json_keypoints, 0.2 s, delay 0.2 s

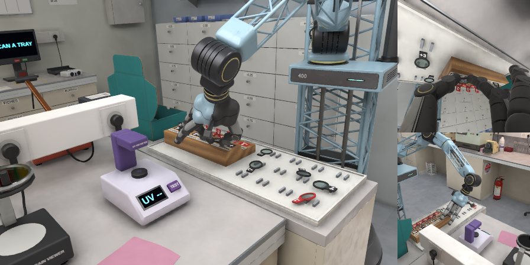R 775 -43 97, -40 -33 -86, 40 -90 17, 13, tips 0 -19 176, 30 106 171, 0 17 177, -30 106 171. Camera 1427 468 430, -70 -62 -35, -65 76 -5
{"arm": {"points": [822.9, -3.1, 199.8, 768.8, -28.1, 94.4, 782.0, -58.1, 99.9], "thumb": [0.0, -19.1, 175.6], "index": [30.3, 105.7, 171.0], "middle": [0.0, 17.4, 177.2], "ring": [-30.3, 105.5, 170.9]}}

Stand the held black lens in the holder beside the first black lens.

{"arm": {"points": [758.4, -48.6, 229.7, 754.2, -79.1, 113.2, 759.1, -97.9, 119.8], "thumb": [0.0, -11.7, 172.8], "index": [30.3, 99.5, 174.9], "middle": [0.0, 7.6, 173.1], "ring": [-30.3, 97.5, 174.9]}}
